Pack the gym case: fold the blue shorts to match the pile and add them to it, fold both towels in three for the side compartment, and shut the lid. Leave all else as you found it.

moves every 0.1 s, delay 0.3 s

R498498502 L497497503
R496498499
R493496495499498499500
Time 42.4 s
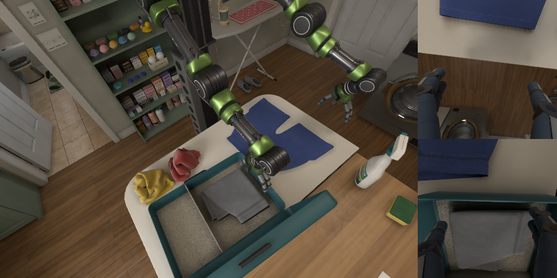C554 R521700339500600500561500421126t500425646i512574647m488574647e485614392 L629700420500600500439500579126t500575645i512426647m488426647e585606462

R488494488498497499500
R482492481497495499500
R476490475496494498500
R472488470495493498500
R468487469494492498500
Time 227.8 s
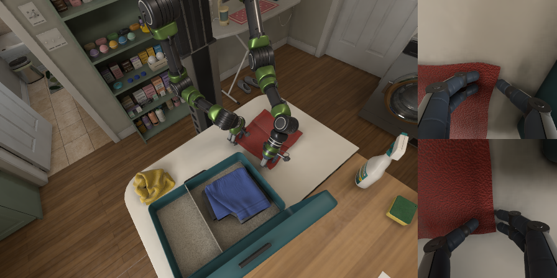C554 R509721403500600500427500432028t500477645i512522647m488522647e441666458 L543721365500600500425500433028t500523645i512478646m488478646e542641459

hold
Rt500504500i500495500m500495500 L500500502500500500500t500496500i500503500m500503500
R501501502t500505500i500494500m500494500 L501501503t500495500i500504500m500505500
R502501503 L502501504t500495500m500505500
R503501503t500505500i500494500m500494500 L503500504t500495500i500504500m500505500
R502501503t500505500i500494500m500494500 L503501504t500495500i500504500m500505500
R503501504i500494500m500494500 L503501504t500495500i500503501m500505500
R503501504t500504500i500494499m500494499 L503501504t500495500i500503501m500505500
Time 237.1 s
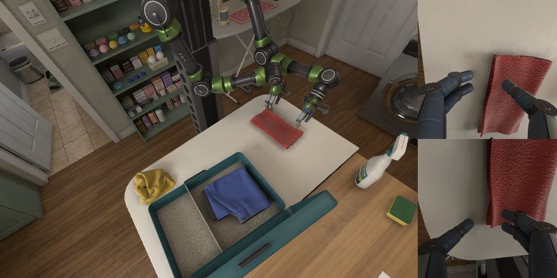C554 R562708448495600492425490434044t500469645i512530647m488530647e467663451 L591708414488599495425487435045t500532645i512470646m488470646e554659494

R498498497
hold
hold
hold
R498505498499501501500 L495505499499502500500
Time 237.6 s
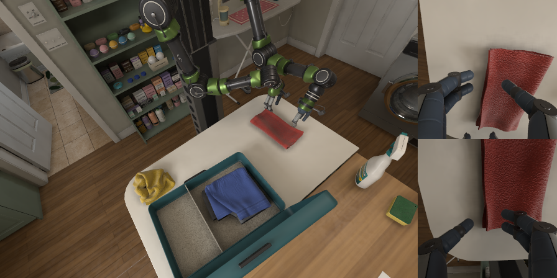C554 R561706445500600493424496435044t500469645i512530647m488530647e464664451 L587706413492600501425495434045t500532645i512470646m488470646e553659493

R496510496499502502500 L491511497498503501500
R496515496499504503500 L488515497497504501500
R496516496498504503500 L489516497497504502500
R497517498498504503500 L492517498497504501500
R498518499498503502500 L495517499497504501500
R499518499 L497518500
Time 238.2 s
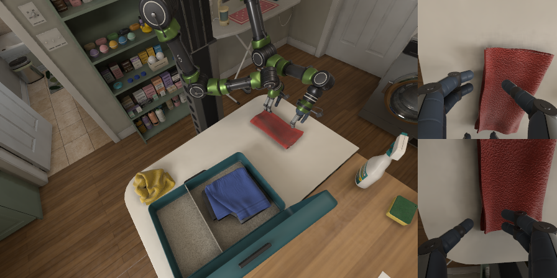C554 R560711443496600492422492438044t500469645i512530647m488530647e464664451 L584711412491600499422492438045t500532645i512470646m488470646e552659494

R499517500500501501500 L498517500
R498512500 L499512500
L499506500
hold
hold
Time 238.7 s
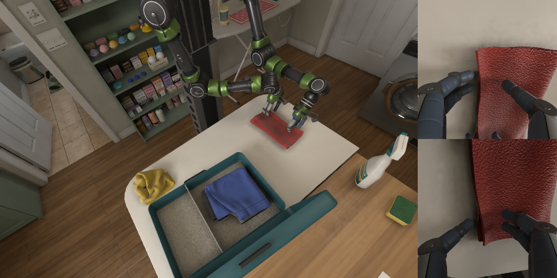C554 R560718443493599491421489440044t500469645i512530647m488530647e464664451 L583719412490599497420490441045t500532645i512470646m488470646e551660494

hold
R499500501
R499501500 L499500501
R499502500 L499501501
R499503500 L499502500
R499503500 L499502500
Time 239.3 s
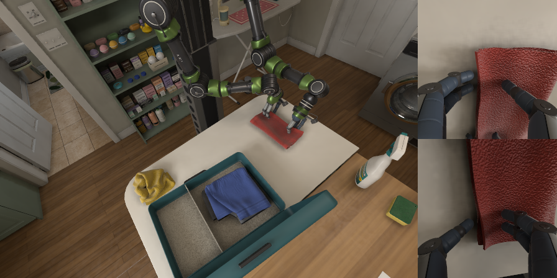C554 R560719443493599491421489440044t500469645i512530647m488530647e464664451 L583719412490599497420490441045t500532645i512470646m488470646e551660494

L498502500
Lt500499500
R499501500
Rm500501500
hold
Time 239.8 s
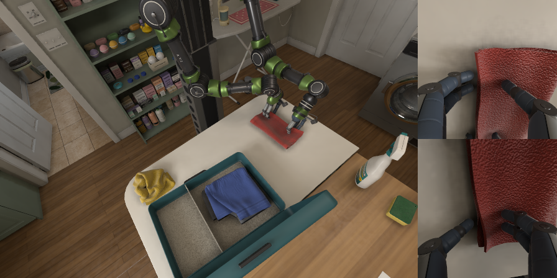C554 R560720443494599491421489440044t500469645i512530646m488530646e464664451 L583720412490599497420490441044t500531645i512470646m488470646e551659494

R499501500500500499500
hold
L499500501500500500500
hold
Rt500505500i500495500m500496500 Lt500495500i500504500m500505500
hold
Rt500505500m500496500 Li500504500
R499501501t500505500i500495500m500496500 L500500500t500495500i500504500m500505500
Rt500505500i500495500m500496500 Lt500495500i500504500m500505500
Rt500505500i500495500m500496500 Li500504500
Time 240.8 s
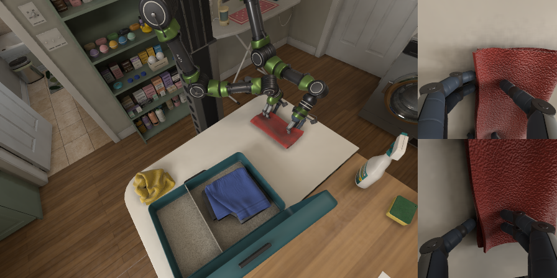C554 R560720442494599491421489440037t500473645i512527647m488528646e464664451 L583720412490599496420489441037t500527645i512474646m488474646e551660494

R499502501t500505500i500495500m500496500 Lt500495500i500504500m500505500
Rt500505500i500495500m500496500 L499501501t500495500i500504500m500505500
Rt500505500i500494500m500496500 Lt500495500i500504500m500505500
Rt500505500m500501500 L499502501t500495500i500504500m500505500
Rt500505500i500494499 Lt500499500i500504501m500506500
